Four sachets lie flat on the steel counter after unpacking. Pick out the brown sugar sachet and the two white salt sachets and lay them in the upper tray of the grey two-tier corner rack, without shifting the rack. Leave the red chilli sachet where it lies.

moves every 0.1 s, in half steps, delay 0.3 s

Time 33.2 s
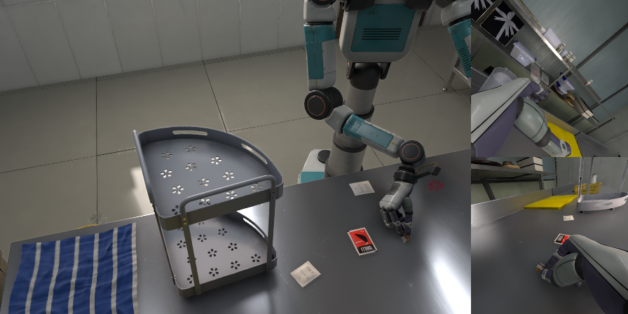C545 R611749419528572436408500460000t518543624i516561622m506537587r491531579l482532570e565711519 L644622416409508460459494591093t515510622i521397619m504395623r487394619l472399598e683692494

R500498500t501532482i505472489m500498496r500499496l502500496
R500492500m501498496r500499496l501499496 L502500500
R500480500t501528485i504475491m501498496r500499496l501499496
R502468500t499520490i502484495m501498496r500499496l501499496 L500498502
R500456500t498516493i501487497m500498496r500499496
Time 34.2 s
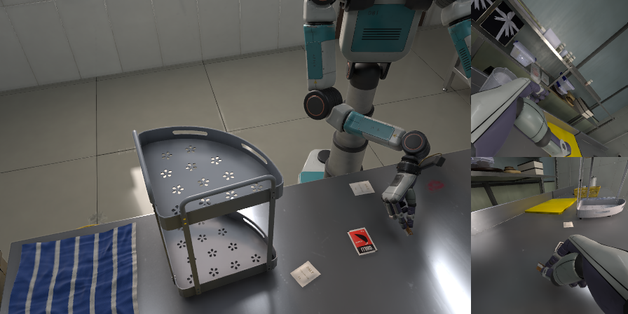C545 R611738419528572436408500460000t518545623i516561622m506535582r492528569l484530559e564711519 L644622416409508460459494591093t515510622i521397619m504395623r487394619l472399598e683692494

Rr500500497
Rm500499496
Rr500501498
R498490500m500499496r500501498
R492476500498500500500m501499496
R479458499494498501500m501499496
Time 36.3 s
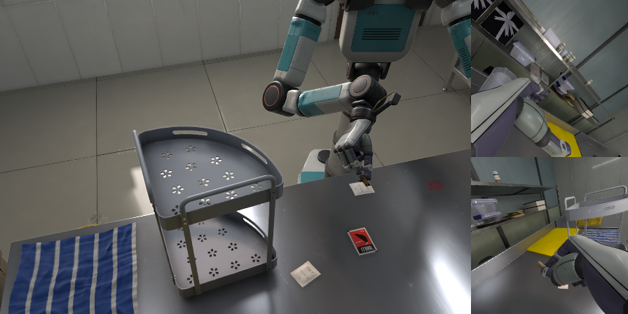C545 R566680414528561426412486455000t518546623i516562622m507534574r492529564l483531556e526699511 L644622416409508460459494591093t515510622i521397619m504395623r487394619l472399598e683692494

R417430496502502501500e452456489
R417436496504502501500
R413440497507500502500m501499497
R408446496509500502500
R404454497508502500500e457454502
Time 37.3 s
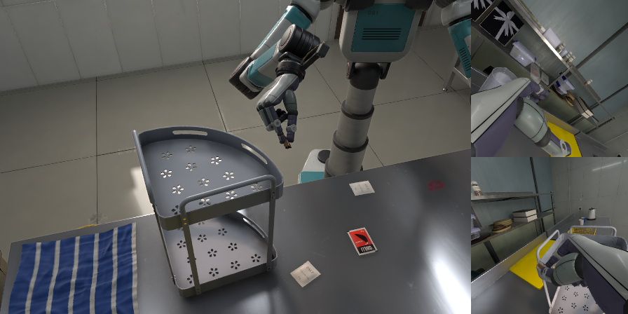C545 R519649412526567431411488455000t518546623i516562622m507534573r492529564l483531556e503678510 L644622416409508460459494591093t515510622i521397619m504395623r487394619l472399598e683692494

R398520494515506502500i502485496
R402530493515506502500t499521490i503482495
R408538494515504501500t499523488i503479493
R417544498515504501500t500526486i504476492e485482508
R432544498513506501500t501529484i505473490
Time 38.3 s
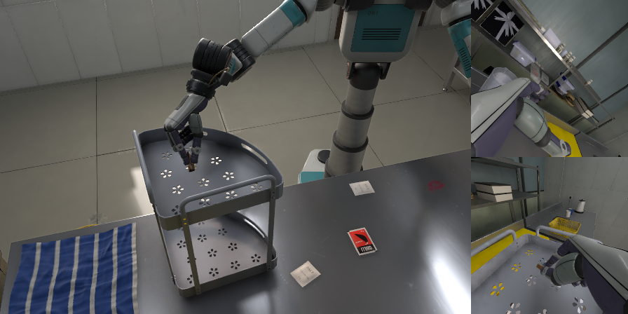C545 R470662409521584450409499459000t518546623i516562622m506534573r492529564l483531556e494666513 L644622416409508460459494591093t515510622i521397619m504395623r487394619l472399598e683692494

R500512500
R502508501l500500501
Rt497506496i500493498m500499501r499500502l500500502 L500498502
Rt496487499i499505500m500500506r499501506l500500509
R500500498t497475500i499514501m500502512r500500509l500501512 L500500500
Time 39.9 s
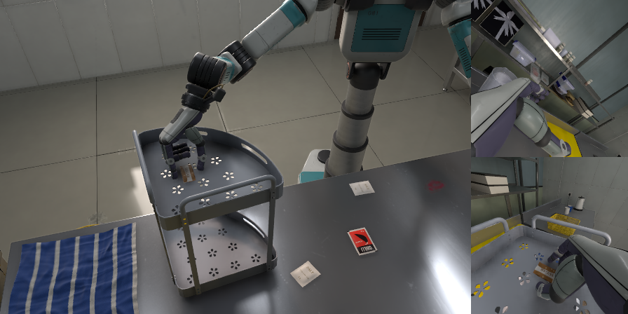C545 R467670409521586452408500460024t515518622i515577623m506536587r491532579l482532570e494668514 L644622415409508460459494591093t515510622i521397619m504395623r487394619l472399598e683692494

hold
hold
hold
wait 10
R502500500 L502500501
R505500497 L504500501
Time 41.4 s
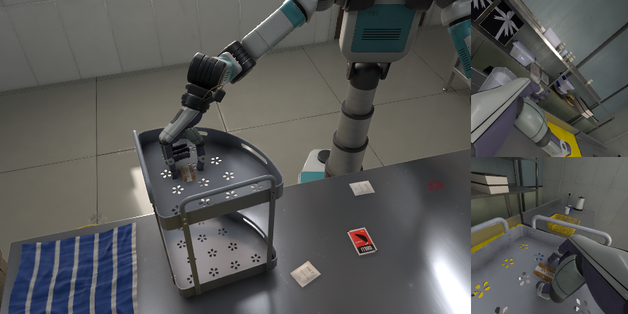C545 R467670409521586452408500460024t516518622i515577623m506536587r491532579l482532570e494668514 L643623415409508460459494591093t515510622i521397619m504395623r487394619l472399598e683692494

hold
hold
hold
hold
Rt499500500
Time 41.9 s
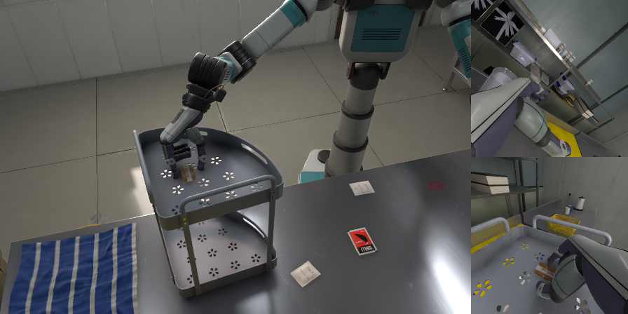C545 R467670408521586453408500460023t515518622i515577623m506536587r491532579l482532570e494668513 L644622416409508460459494591093t515510622i521397619m504395623r487394619l472399598e683692494

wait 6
Rt499500499
hold
hold
hold
Rt500500501 L499498502
hold
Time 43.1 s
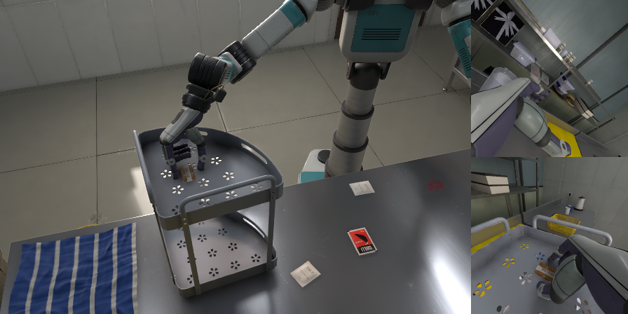C545 R467670408521586453408500460023t515518621i515577623m506536587r491532579l482532570e494668513 L644622415409508459459494591093t515510622i521397619m504395623r487394619l472399598e683692494

R498500500 L500500500
L500500498
Rt501495500i500505500
R500496502t501492500i500506500 L498498500
R500490502498498500500t500492500
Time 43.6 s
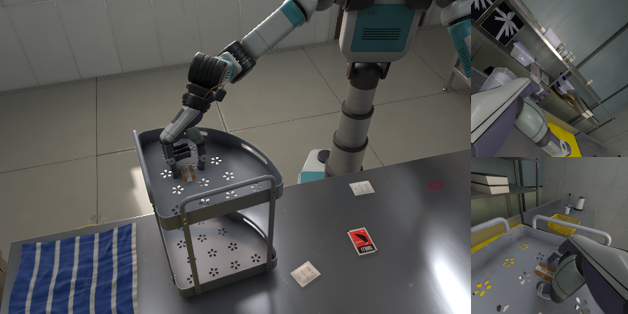C545 R467670409521585452408500460024t515518622i515577623m506536587r491532579l482532570e494668514 L644623416409508460459494591093t515510622i521397619m504395623r487394619l472399598e683692495

R507476504496496501500t500496500i500503500
R516464508494494499500t499500500 L503500503
R530450513489490498500
R542444521487488497500t500501500
R558444527485486498500
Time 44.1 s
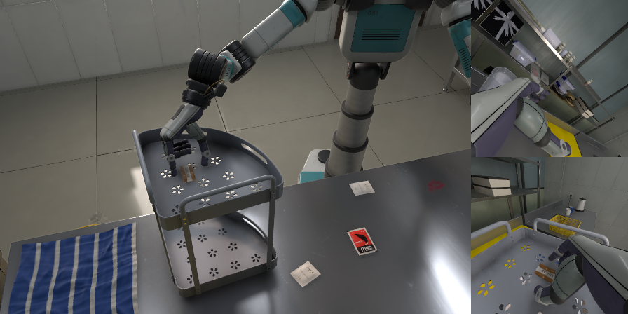C545 R468666409522585451409499458034t515510622i515583623m506536587r491532579l482532570e494668514 L644622416409508460459494591093t515510622i521397619m504395623r487394619l472399598e683692494

R572448532485484498500t500502500e490510525
R582460533485484498500t500505500i500497500e492516527
R587472534485484498500t500509500i500494500 L500498500
R589486536486484495500t500509500i500491500
R593498535486486495500t500504499i500496500m500500499r500499498
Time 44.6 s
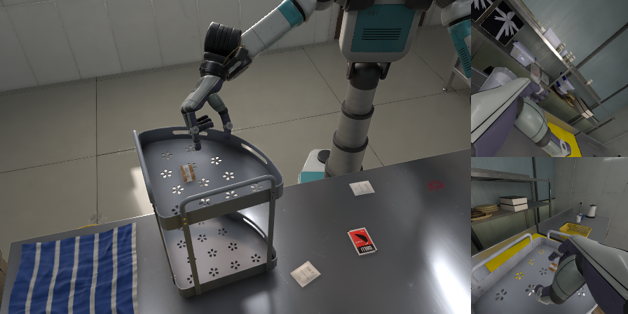C545 R484652415530577444415494448033t515512622i515583623m506536587r491532579l482532570e491669519 L644623416409508460459494591093t515510622i521397619m504395623r487394619l472399598e683692494

R592512533487486497500t500494500i500501500m499500500r500500499
R591524533489486497500t500496500i499500500m500500501
R586538532491486496500t500499500i500497500m500500501
R582548531493486496500t500504500
R576556531493488496500t500505500i500498500
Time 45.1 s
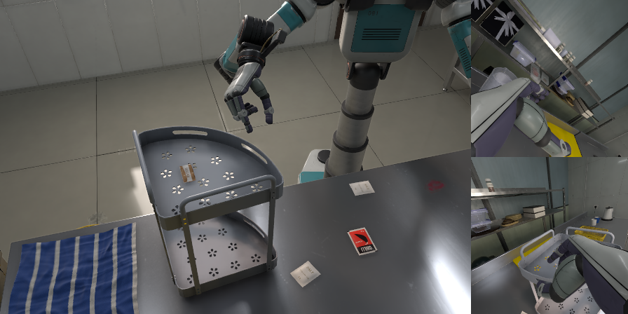C545 R510651425540568439423489437024t515517622i516577623m506536586r491532579l482532570e493678526 L644622416409508460459494591093t515510622i521397619m504395623r487394619l472399598e683692494

R570562532493488496500t501509499i501490499m500499498r500499498l500500499 L501498504
R566568533495490497500t500502500i499500500m500500499r500499499l500500501
R563574530497490497500e529544559
R559578531498490499500i499505500m500500501 L502500500
R554578534500490498500
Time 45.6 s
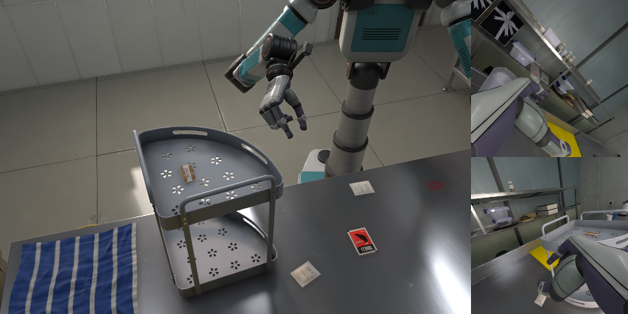C545 R531665434549562439430487430014t516523622i516569623m506536586r491532578l482532569e500693537 L644622416409508460459494591093t515510622i521397619m504395623r487394619l472399598e683692494

R552578537501492498500
R550580537502492500500
R550580537504492499500
R547578540504494499500
R547578542504494501500e533514560
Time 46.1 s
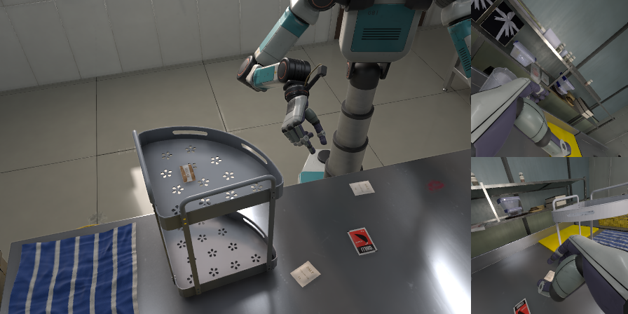C545 R547687443555561443436487424018t515522622i515573623m506536587r491531579l482532570e510705553 L644622416409508460459494591093t515510622i521397619m504395623r487394619l472399598e683692494

R547578542506494501500e530510556
R547578542509496502500e535510551
R550576543509496502500
R552574543509494502500 L500500500
R550574543511496502500
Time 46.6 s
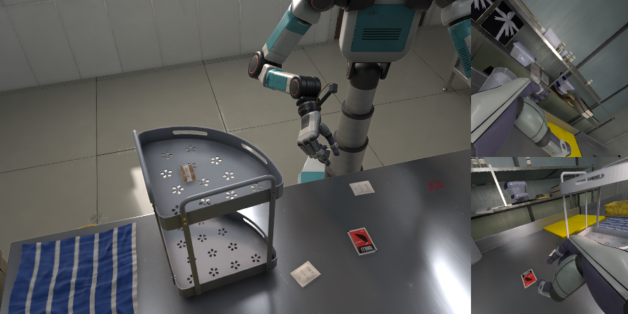C545 R561710455559563449441491420018t515522622i515573623m506536587r491531579l482532570e520710571 L644622416409508460459494591093t515510622i521397619m504395623r487394619l472399598e683692494

R549572541511496503500
R550568537509496504500
R544558530509498502500
R536544522507498502500
R524530513e511502503
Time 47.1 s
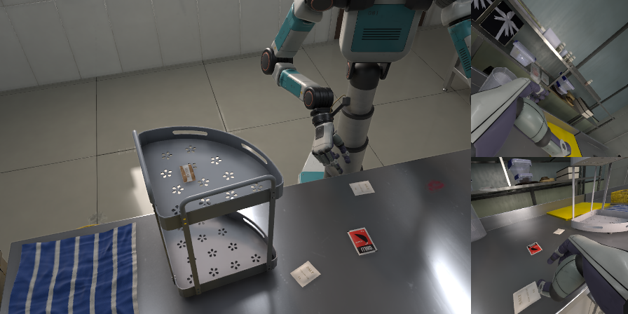C545 R575731467559569458444497417018t515522622i515573623m506536587r491531579l482532570e531712583 L644623415409508460459494591093t515510622i521397619m504395623r487394619l472399598e683692494

R513518503502498501500e502502500 L497500497
R504508501
hold
hold
hold
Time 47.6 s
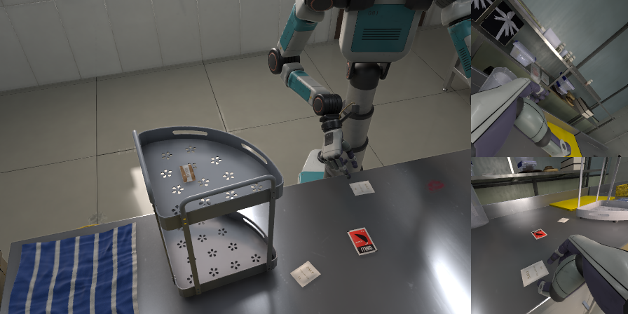C545 R583740471558572462446499416018t515521622i515573623m506536587r491531579l482532570e538713587 L644623416409508460459494591093t515510622i521397619m504395623r487394619l472399598e683692495

R507500494
R513504486
R522510474
R529514466
R528520471
R521524478e508508473
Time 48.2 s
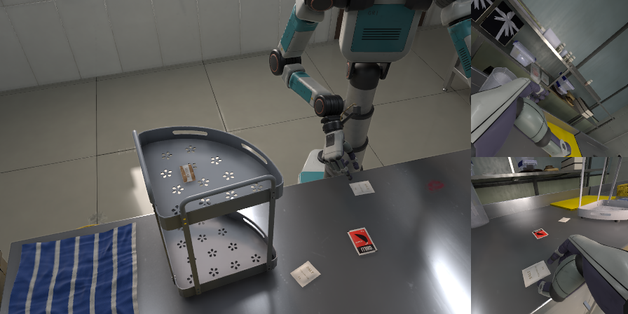C545 R585742469558572462446500416018t515521622i515573623m506536587r491531579l482532570e541715584 L644622416409508460459494591093t515510622i521397619m504395623r487394619l472399598e683692494

R513522486e491504480
R503522495e489500488
R502514500e495500495
R500508502
hold
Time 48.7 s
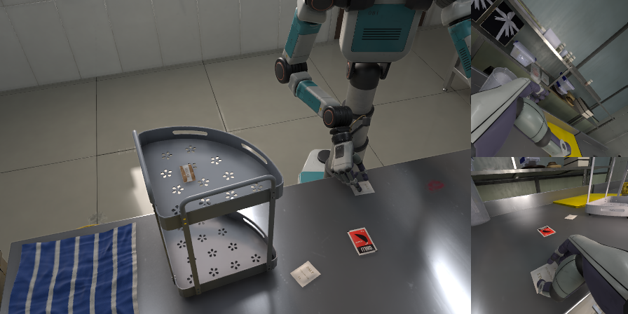C545 R591747463558572462446499416018t515522622i515573623m506536587r491531579l482532570e544717578 L644622416409508460459494591093t515510622i521397619m504395623r487394619l472399598e683692494

Rt498499500
Rt498501500
Rt499505500i500497500
Rt499504500
Ri500496500
Rt498504500i500495500
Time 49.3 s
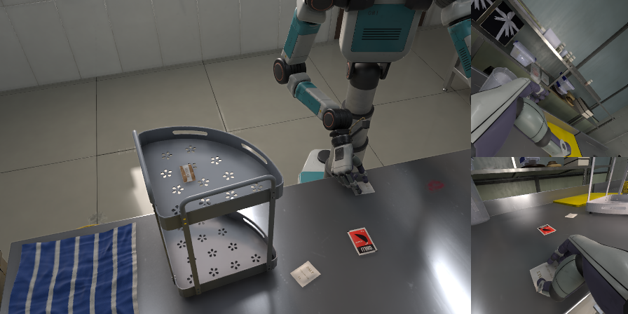C545 R591749463558572462446499416017t516523622i515573623m506536587r491531579l482532570e543717577 L644622416409508460459494591093t515510622i521397619m504395623r487394619l472399598e683692494

Ri500495500
Rt498504500i500493499
Rt498505500i500492499
hold
Rt498505500i500498500
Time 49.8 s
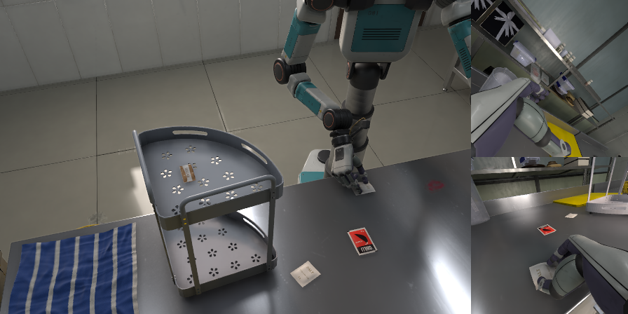C545 R591749462558572462446499416011t517526622i515569623m506536587r491531579l482532570e543717577 L644623416409508460459494591093t515510622i521397619m504395623r487394619l472399598e683692494

Rt497505499
Rt497506499i500499500
Rt497506499i500496499
Ri501495499
Rt498504500
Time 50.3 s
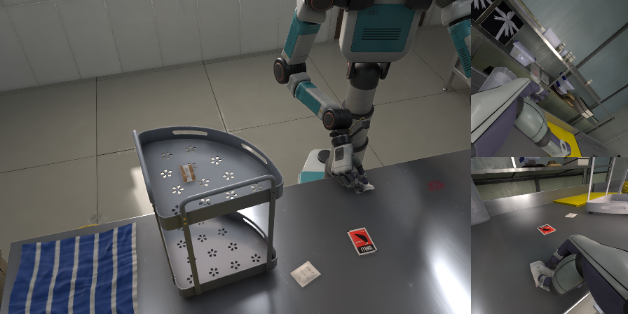C545 R591749463558572462446500416004t518531622i516564622m506536587r491531579l482532570e543717578 L644622416409508460459494591093t515510622i521397619m504395623r487394619l472399598e683692494

R498504500t497504500i499503501 L500500500
Rt497504500i499504501
Rt497505500i499503501
Rt497505500i500498500
R498504500t497505499i500496499
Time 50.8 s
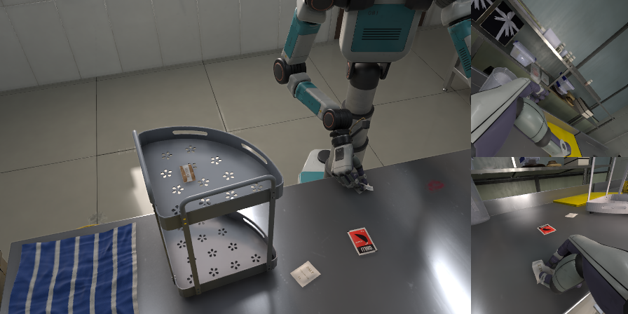C545 R591749463559572462446500416000t518536622i516561622m506536587r491531579l482532570e543717577 L644622416409508460459494591093t515510622i521397619m504395623r487394619l472399598e683692494

Rt497506499i501495499
hold
Ri500503501
Rt497505500i500503501 L500498500
Rt497505499i500499500
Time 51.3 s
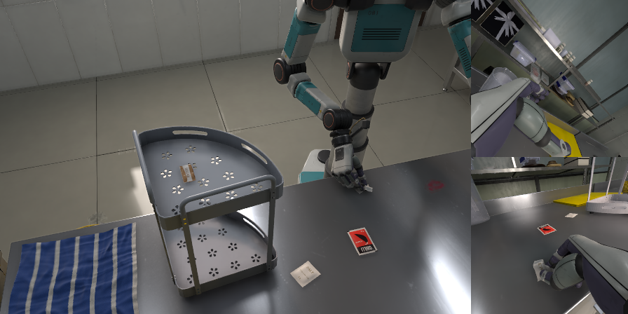C545 R591749463559572462446499416000t518541623i516559622m506536587r491531579l482532570e543717577 L644622416409508460459494591093t515510622i521397619m504395623r487394619l472399598e683692494

Rt496506499i500496499
hold
Ri500496499
R499504502t496505499i500499500 L500498502
Ri499503501 L500500500
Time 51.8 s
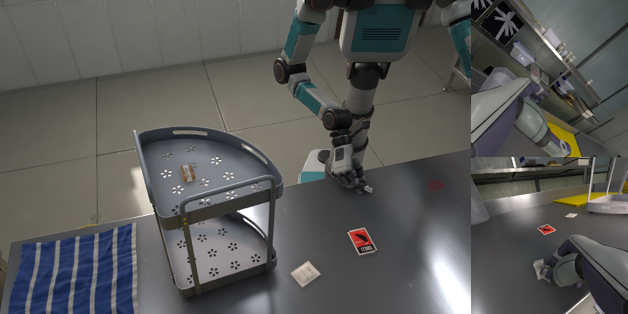C545 R591749462559572462446499416000t519543623i516559622m506537588r491531579l482532570e543717577 L644622416409508460459494591093t515510622i521397619m504395623r487394619l472399598e683692494

Ri500499500 L498500499
Ri500496499 L498500499
hold
Ri501496499
Ri500498499
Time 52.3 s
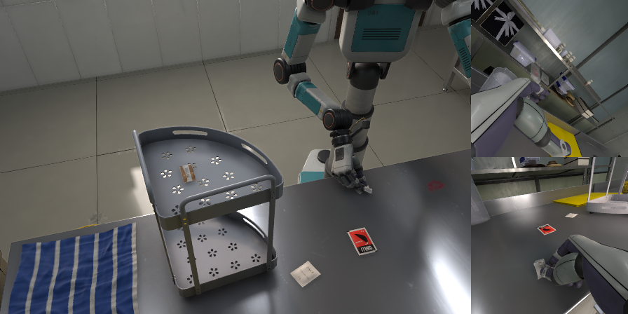C545 R591749463559572462446499416000t519544623i516560622m506537588r491531579l482532570e543717577 L644622416409508460459494591093t515510622i521397619m504395623r487394619l472399598e683692494

Ri500499500
Ri499504501
hold
Ri500501500
Ri500496499
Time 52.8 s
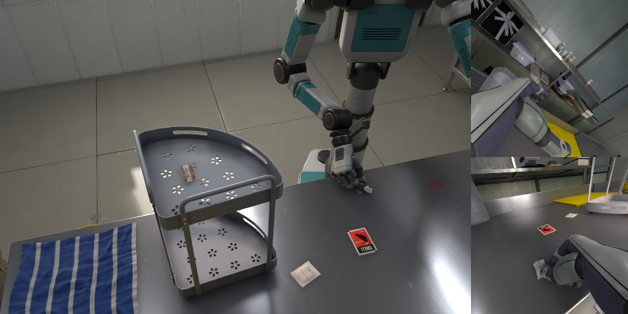C545 R591749462559572462446499416000t519544624i516560622m506537588r491531579l482532570e543717577 L644622416409508460459494591093t515510622i521397619m504395623r487394619l472399598e683692494

Ri500497499
Ri500502500
hold
Ri499504501
Rt496503498i499507501
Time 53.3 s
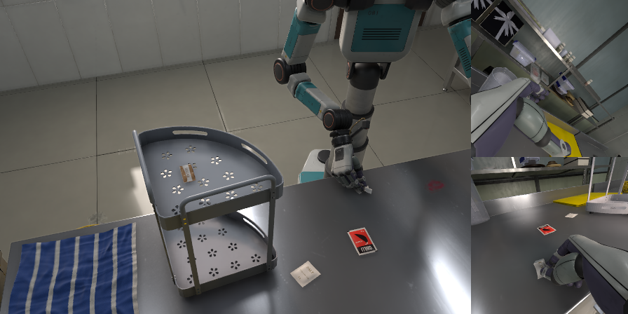C545 R591749462558572462446499416000t519545623i516561622m506537588r491531579l482532570e543717577 L644622416409508460459494591093t515510622i521397619m504395623r487394619l472399598e683692494

Rt498514493i501495499m500499497r500500497l501500499
Rt500525487i503482495m500498496r501499496l501500497
Rt501530482i504473490m500498496l502499496
Rt501529483m501498496r500499496l502499496
R500498502m501498496r500499496l501499496
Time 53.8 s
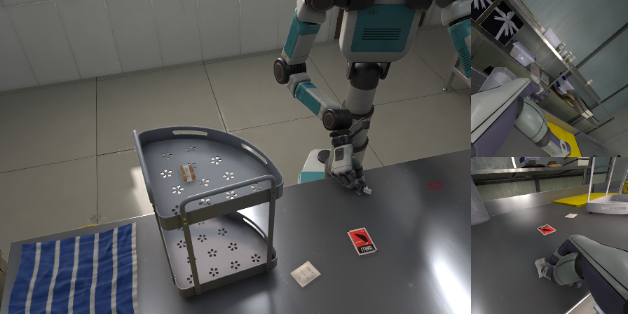C545 R591749462558572462446499416000t518548622i516564622m506537587r491531578l482532569e543717577 L644622416409508460459494591093t515510622i521397619m504395623r487394619l472399598e683692494

R500492502t498521488i500481494m501498496r500499496l501499496
R500480502t496513494i497490498m500498496r500499496l501499496
R500468500m500498496r500499496l501500496
R500456502m500498496r500499496
R500448500i501488497r500499496
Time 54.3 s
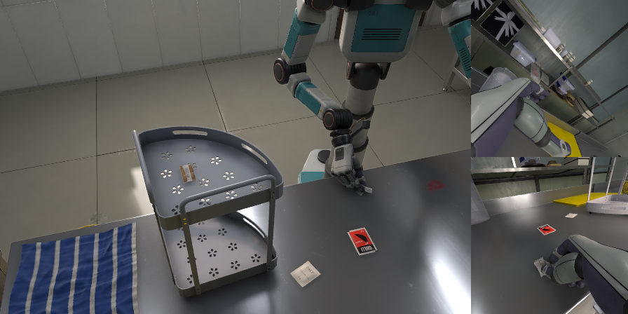C545 R591748463558572462446500416000t519549622i518565623m506535584r492530572l484530563e543717577 L644622416409508460459494591093t515510622i521397619m504395623r487394619l472399598e683692494

R501456498m501498496r500499496l500500498
R502470500r500500496
R500484502r500500496l500501499
hold
Rr500500497l500501500
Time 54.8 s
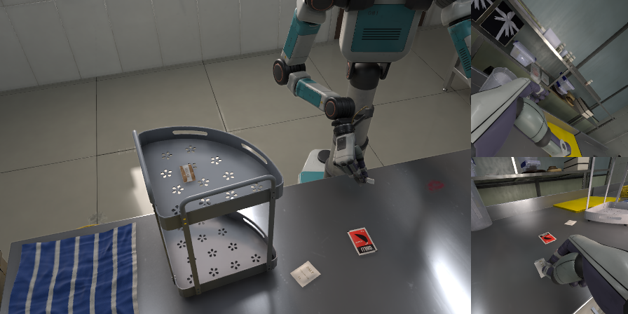C545 R591737463558572462446499416000t517549622i515565623m506535584r492528567l484530558e543718576 L644622416409508460459494591093t515510622i521397619m504395623r487394619l472399598e683692494

hold
hold
R498490499r500501498e493500496
R493476496500502498500e491500490
R485458489497502497500e490500484
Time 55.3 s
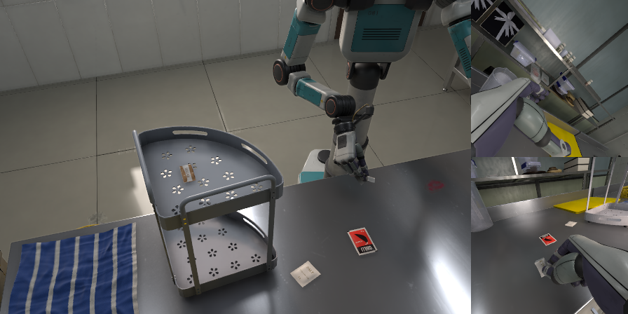C545 R591736463558572462446500416000t517549622i515565622m506535584r492528565l483531556e543718576 L644622416409508459459494591093t515510622i521397619m504395623r487394619l472399598e683692494

R477442483495502497500e486500477
R467428473495504497500e479500464
R459418467493504498500e472498451
R454416462493504498500
R449418461493504498500
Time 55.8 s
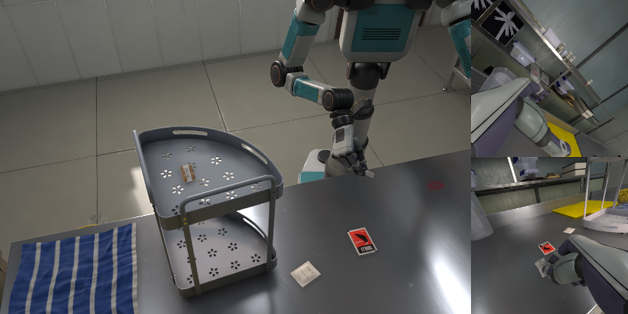C545 R587725459559570459444499417000t517549622i515565622m506535584r492529564l483531556e540718572 L644622416409508460459494591093t515510622i521397619m504395623r487394619l472399598e683692494

R447420461495504497500
R447422459495504497500
R447422459496504499500
R445422462496502499500e459476434 L500498502
R443422462496502499500e455470435
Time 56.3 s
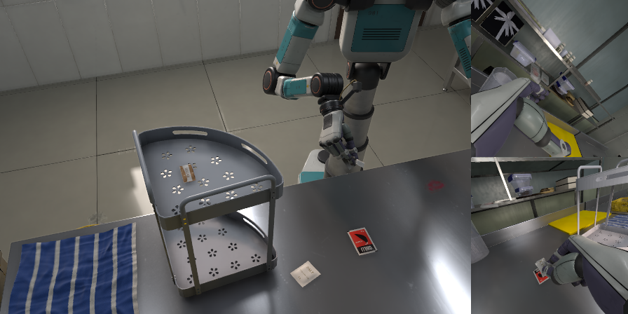C545 R573702448559566453441496419000t517549622i515565623m506535584r492529564l483531556e532716557 L644622416409508460459494591093t515510622i521397619m504395623r487394619l472399598e683692494

R441424459498504499500e462466435
R441424461498504500500 L498500500
R440422463
R440424463
R437426462500502502500
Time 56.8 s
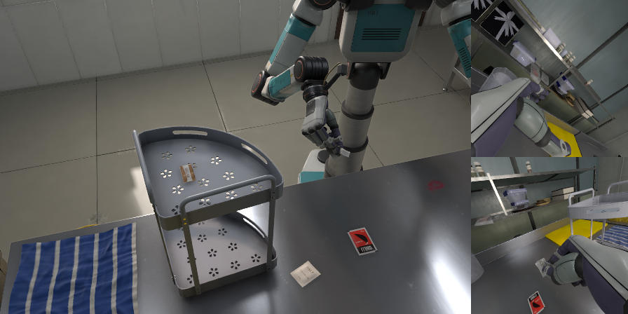C545 R557680436558563449439494421000t517549622i515565623m506535584r492529564l483531556e521709538 L644622415409508460459494591093t515510622i521397619m504395623r487394619l472399598e683692495

R435430462
R434432465502502501500
R427436464503502503500 L500498502
R423440463503502505500
R419452464505502505500
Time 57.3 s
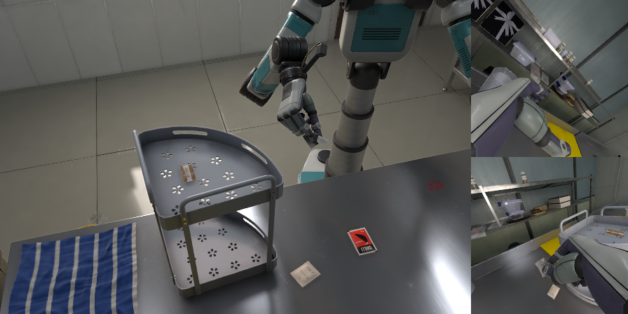C545 R539660426557565449438493422000t517549622i515565623m506535584r492529564l483531556e512696522 L644623416409508460459494591093t515510622i521397619m504395623r487394619l472399598e683692495

R415462465505502505500
R411476464505502505500
R409494465507502504500t500514493i502486497
R409514465507500504500t500517491i503483496
R413528466507500504500t500520489i503480494
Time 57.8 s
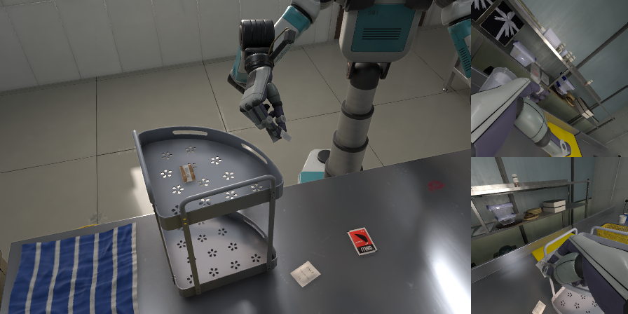C545 R516647415553569452437495423000t517549622i515565623m506535584r492529564l483531556e503680512 L644622416409508460459494591093t515510622i521397619m504395623r487394619l472399598e683692495

R423542471508502506500t501523487i504477493
R436552474508502506500t501525485i504474492
R452556481507500504500t502528483i505471490
R468554485505500505500
R482546492503502505500m501498496
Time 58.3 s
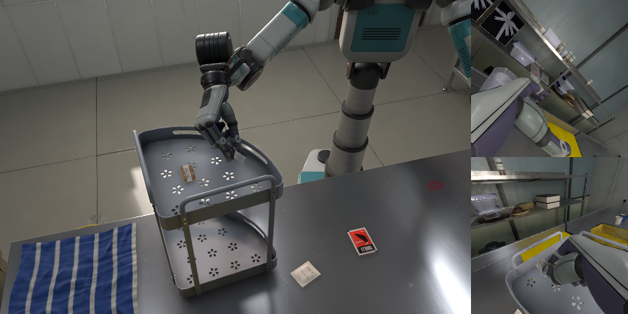C545 R493654406550575458437498422000t518549622i516565623m506535584r492529564l483531556e499671509 L644622416409508460459494591093t515510622i521397619m504395623r487394619l472399598e683692495

R491536496t501525485i504475492
R496528499t500517491i503484496
R498520500502500500500t499513494i502488498
R500512502
R502506501t499512494m500499497
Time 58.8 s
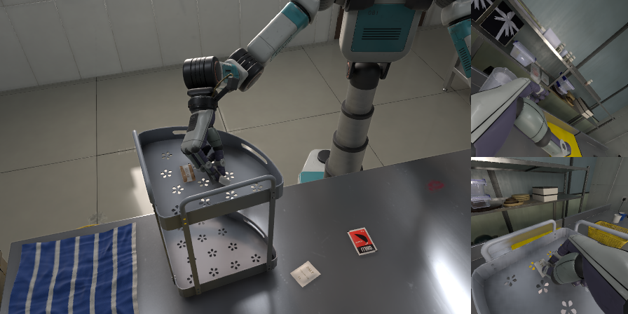C545 R486667403548578461437499422000t518549622i515565623m506535583r492529564l483531556e500672509 L644622416409508460459494591093t515510622i521397619m504395623r487394619l472399598e683692495

Rt498503497i501493498r499500502l501500503
Rt497484500i500504500m500500501r499501506l501499507
Rt497470501i499512500m500501503r499502513l499501509
R501500498t497473501i499515501l499501511
Rt498482500i499509500
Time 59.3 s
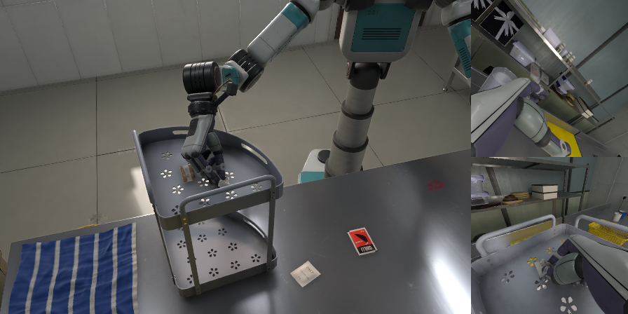C545 R485670404548579461437500422000t518546621i516563622m506535583r492529567l483531559e500673510 L644622416409508460459494591093t515510622i521397619m504395623r487394619l472399598e683692495

R502498500t499491499l500501505
Rt499494499m500500501
Rt500495500
R499500502t500496500i500501500
hold
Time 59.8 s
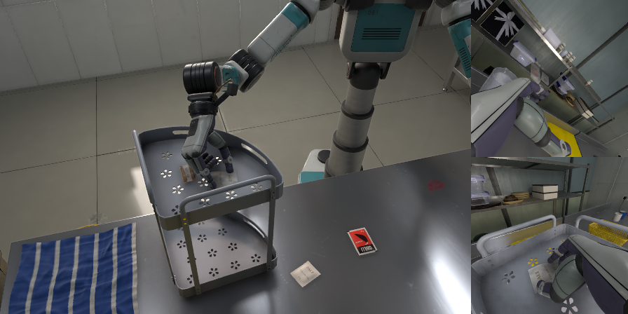C545 R486670403548579461437500422022t515519622i515576623m506536586r491531578l482532569e500673510 L644622416409508460459494591093t515510622i521397619m504395623r487394619l472399598e683692495

Rl500500501
Rt500501500i500496500m500500499
Rt500507499i501491499m500499497r500499497l501500499
Rt500512498i501486498m501498496r500499496l501499496
Rt500510499i501490499m501498496r500499496l502499496
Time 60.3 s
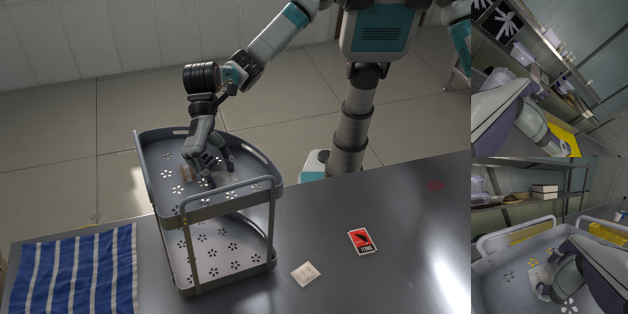C545 R486670403548579461437500422024t515517621i515575623m506536587r491531578l482532570e500673510 L644622416409508460459494591093t515510622i521397619m504395623r487394619l472399598e683692495

Rt500503500i500497500m500498496r500499496l502499496
Ri500502501m500498496r500499496l501499496
Rt500499501m500499496r500499496
Rt500499501r500499496l500500499
Ri499500500m500501499r500500498l500501501
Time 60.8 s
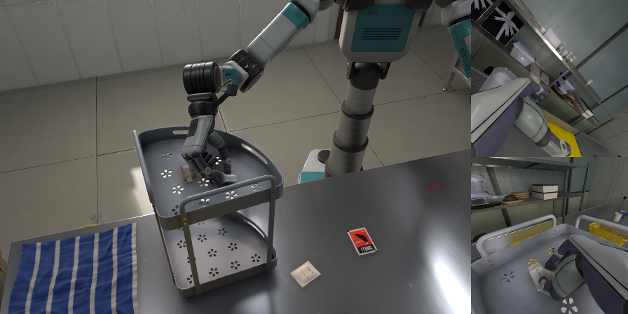C545 R486670403548579461437500422007t515526620i516564622m507534582r492530574l483531565e500673510 L644622416409508460459494591093t515510622i521397619m504395623r487394619l472399598e683692495

Rm500501501r500501500l500501503
Rm500501503r500501501l500501504
Rt500501500m500501504r500501502l500501504
Ri500499500r500500502l500501504
Rm500501503
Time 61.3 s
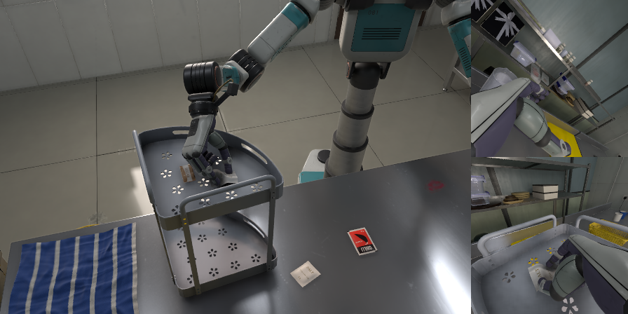C545 R486670403548579461437500422010t515525621i515565623m507534579r492530572l483531564e500673510 L644622416409508459459494591093t515510622i521397619m504395623r487394619l472399598e683692495

Rr500500501
Rl500500502
Rm500501501
R500496502t500499500i500501500r500500501
R501490504498502500500t500495501i500507501m500501502l500501502
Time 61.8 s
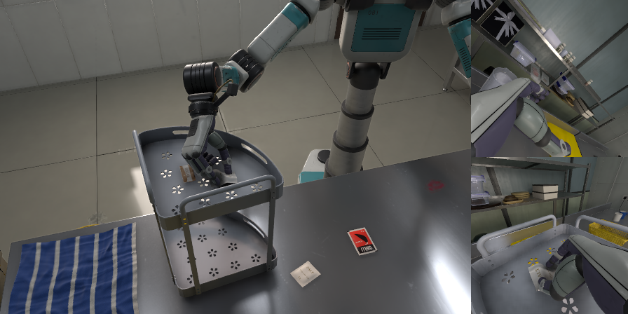C545 R486670403548579461437500422009t515526621i515565623m507535584r492530576l482532567e500673510 L644622416409508459459494591093t515510622i521397619m504395623r487394619l472399598e683692495

R505478503496506501500t500491501i500513501r500501501l500501502
R512466505494508499500t500491500i500514500m499501502r500501501l500501502
R525452508491512498500
R540442511489516498500
R557440515487518499500
